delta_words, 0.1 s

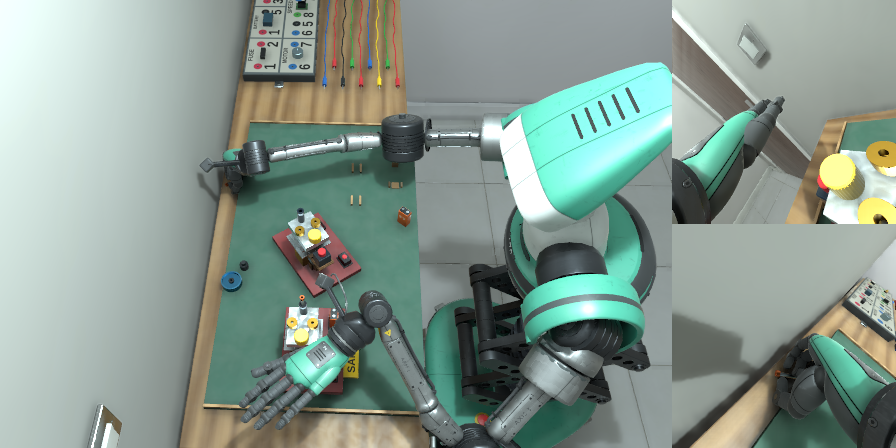R -266 1161 919, -21 97 -9, -34 1 94, 7, tips 18 32 106, 18 63 108, 6 44 74, -10 40 66, -21 39 60. L -91 1032 349, -36 88 -30, 69 47 56, 29, tips 55 -104 74, 26 -143 97, 4 -153 102, -18 -145 97, -40 -122 85. Base. Camera 1157, 0 82 57, 100 0 0

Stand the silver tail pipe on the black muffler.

R right 0 tipaway 0 open 1t500499500i500499499m499500500r500500500l500500500 L right 0 open 1t500500500m500500500 B500500500
